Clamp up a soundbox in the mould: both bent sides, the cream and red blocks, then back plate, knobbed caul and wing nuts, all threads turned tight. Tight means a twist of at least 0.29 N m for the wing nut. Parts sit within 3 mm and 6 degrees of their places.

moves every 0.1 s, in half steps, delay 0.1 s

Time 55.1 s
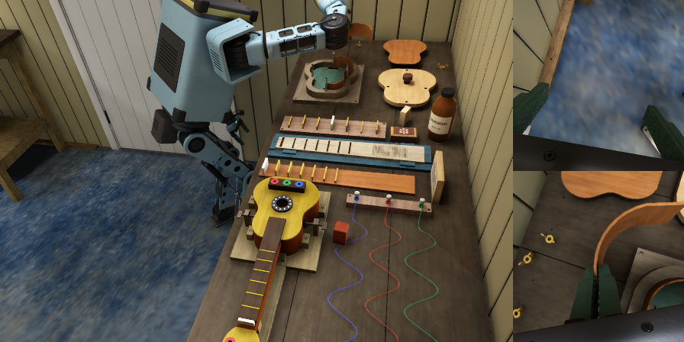C541 R579695686547587514531499405003e552660603 L450867733553584487476500403110e406750716

R456504471499464502500e499500440
R457502474499464502500
R457502474500464500500
R456504471500462500500
R454502470501462503500
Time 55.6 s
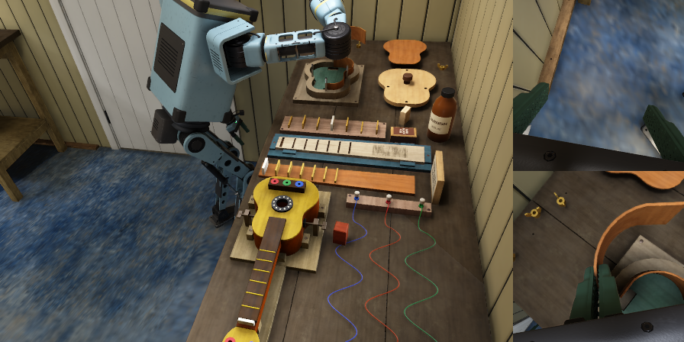C541 R568696678540587529561499421003e552661588 L450867733553584487476500403110e406750716

R456502471499464502500
R456504471500464500500
R456502471500464500500
R454502470500464500500
R454502470499464502500
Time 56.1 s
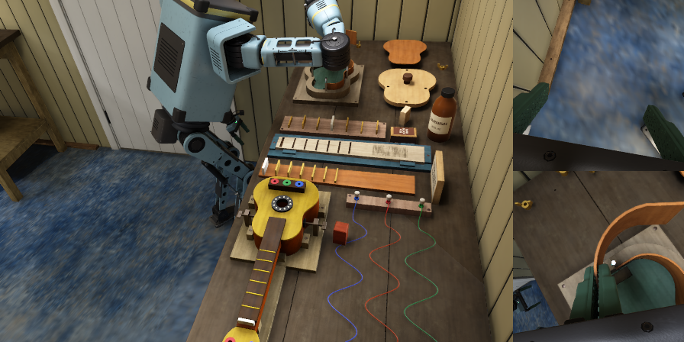C541 R556697670527587541584500446003e549664573 L450867733553584487476500403110e406750716

R454502470499462502500e482498452
R454502470499462502500
R454502470500464500500
R455504469500464500500
R455504469499464502500
